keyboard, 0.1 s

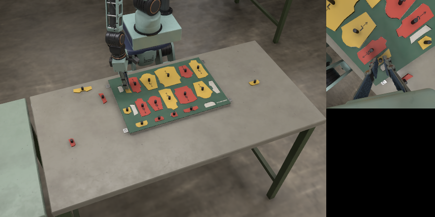R -165 1192 1196, 10 99 0, -4 0 -100, 20. Base. Camera 1222, 1 76 66, 100 -2 0

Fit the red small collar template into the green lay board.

> r2 z6
